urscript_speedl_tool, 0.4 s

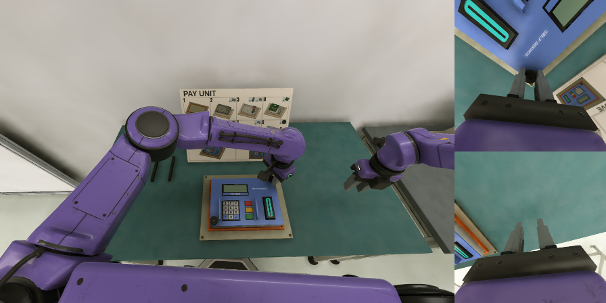R 415 517 236, 0 100 0, 99 0 -15, 30. L 166 567 291, 0 100 0, -53 0 85, 23. Base. Camera 633, 0 81 59, 100 0 0

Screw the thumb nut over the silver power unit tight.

speedl(in_tool([0.000, 0.000, 0.000, 0.00, 0.00, 0.00]), a=5) # right
rq_move(175) # right
speedl(in_tool([0.000, 0.002, 0.000, 0.00, 0.00, 2.12]), a=5) # left
rq_move(255) # left
set_base([0.000, 0.000, 0.000])
